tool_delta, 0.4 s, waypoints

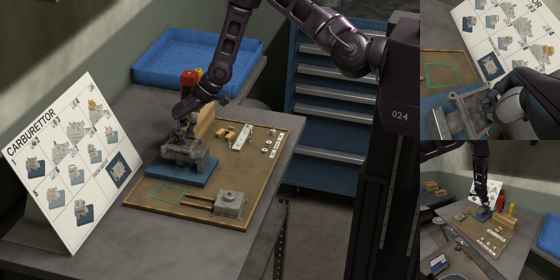R -55 978 1601, 0 100 0, -97 0 -24, 0, tips 8 33 104, 16 46 106, 6 38 52, -8 36 47, -18 35 43. Base. Camera 2002, 1 53 85, 100 -1 0

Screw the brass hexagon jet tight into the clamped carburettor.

R500501500501500506500t512521491i500484492m500500500r500500500l500500500 B500500500
